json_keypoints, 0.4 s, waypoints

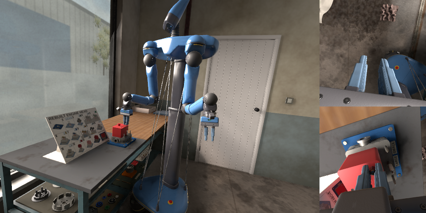R 309 -230 150, 0 0 -100, -25 97 0, 12. L 286 471 225, 10 14 -98, 26 -96 -11, 24. Base. Camera 1111 738 527, -78 -60 -17, -62 78 8
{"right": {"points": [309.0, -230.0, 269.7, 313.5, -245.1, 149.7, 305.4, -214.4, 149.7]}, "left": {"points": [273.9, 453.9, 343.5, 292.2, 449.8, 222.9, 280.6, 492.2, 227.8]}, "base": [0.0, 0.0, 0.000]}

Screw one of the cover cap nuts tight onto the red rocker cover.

{"right": {"points": [308.4, -230.6, 271.1, 311.2, -251.1, 151.1, 306.5, -209.6, 151.2]}, "left": {"points": [273.4, 453.7, 343.6, 291.6, 449.8, 223.0, 280.0, 492.2, 228.0]}, "base": [-0.2, -0.1, 0.000]}
